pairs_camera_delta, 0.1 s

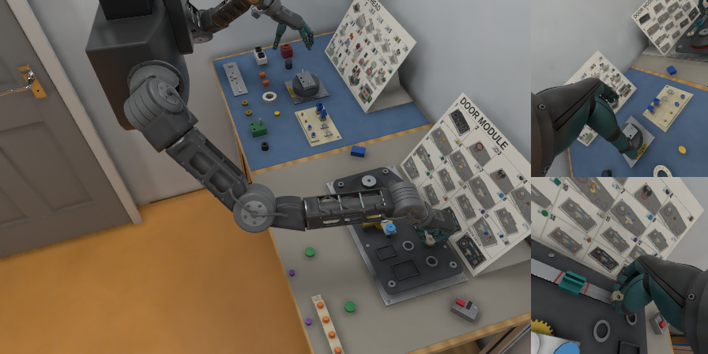R 448 162 1158, 9 67 74, 99 -14 0, 19, tips 15 28 125, 24 61 125, 7 63 125, -10 43 56. L 91 -444 1454, 8 64 76, -99 -2 13, 96, tips 15 12 123, 21 -106 124, 4 -106 125, -13 -107 122. Base. Camera 1097, -8 -63 -77

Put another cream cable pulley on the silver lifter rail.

R: position x=+1 y=+5 z=+7 grip=-16 thumb thumb_x=-1 thumb_y=+8 thumb_z=-2 index index_x=+0 index_y=-1 index_z=+0 middle middle_x=+0 middle_y=-6 middle_z=-2 ring ring_x=+0 ring_y=-1 ring_z=+1 | L: position x=+0 y=+0 z=+0 | base forward=+0 left=+0 turn_left=+0.0
